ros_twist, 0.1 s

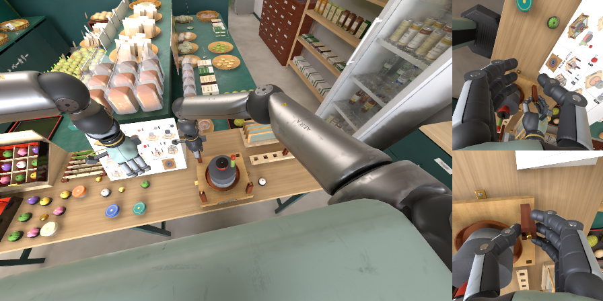R 573 53 138, 8 -1 -100, 100 2 8, 17, tips 0 -17 145, 23 14 146, 0 18 147, -23 12 146. L 447 252 307, -1 -1 -100, 94 34 -1, 31, tips 0 25 145, 23 -24 146, 0 -24 146, -23 -23 146. Base. Camera 126 -11 802, 54 -11 -83, -19 -98 0

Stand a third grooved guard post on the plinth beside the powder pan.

right_twist: {linear: {x: 0.007, y: 0.002, z: -0.013}, angular: {x: 0.00, y: 0.00, z: 0.00}}
right_gripper: {position: 0.002}
right_thumb: {thumb_x: 0.000, thumb_y: 0.000, thumb_z: 0.000}
right_index: {index_x: 0.000, index_y: 0.000, index_z: 0.000}
right_middle: {middle_x: 0.000, middle_y: 0.000, middle_z: 0.000}
right_ring: {ring_x: 0.000, ring_y: 0.000, ring_z: 0.000}
left_twist: {linear: {x: 0.000, y: 0.000, z: 0.000}, angular: {x: 0.00, y: 0.00, z: 0.00}}
left_gripper: {position: 0.031}
left_thumb: {thumb_x: 0.000, thumb_y: 0.000, thumb_z: 0.000}
left_index: {index_x: 0.000, index_y: 0.000, index_z: 0.000}
left_middle: {middle_x: 0.000, middle_y: 0.000, middle_z: 0.000}
left_ring: {ring_x: 0.000, ring_y: 0.000, ring_z: 0.000}
cmd_vel: {linear: {x: 0.000, y: 0.000}, angular: {z: 0.00}}
